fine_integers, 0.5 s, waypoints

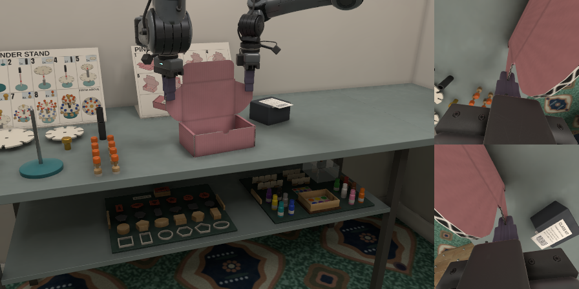R 433 -143 173, 0 0 -100, 96 -29 0, 2. L 432 144 172, 0 0 -100, -96 -29 0, 2. Base. Camera -782 527 522, 84 -38 -38, -41 -91 1
43272,-14339,17305,-25273,-18648,-76,182,43211,14380,17234,25266,-18669,98,182,0,0,0

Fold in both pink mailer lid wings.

40217,-11410,17331,-30865,-5875,-34,5,40101,11421,17248,30862,-5875,67,0,-9,-8,-1
